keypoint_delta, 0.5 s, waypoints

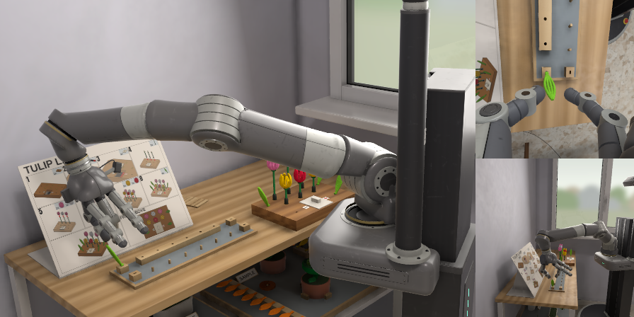R -350 688 1460, 28 96 -3, 63 -21 -75, 27, tips 0 -26 176, 30 125 157, 0 24 178, -30 125 157. Base. Camera 1608, -2 33 94, 100 6 0

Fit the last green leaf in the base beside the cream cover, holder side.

R501542501505498490494501506t500505500i500500500m500495500r500500500 B500500500
